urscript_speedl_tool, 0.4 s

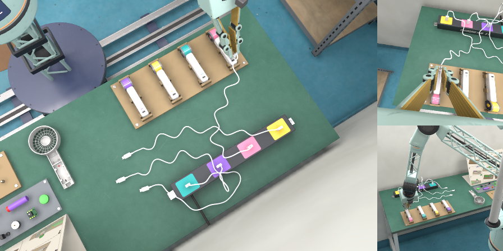R 140 930 431, 23 90 -37, -85 0 -53, 11. Base. Camera 1024, 1 98 20, 100 -1 0

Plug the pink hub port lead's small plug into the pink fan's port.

speedl(in_tool([-0.010, 0.000, 0.020, -0.02, 0.00, 0.00]), a=5)
rq_move(255)
set_base([0.000, 0.000, 0.000])
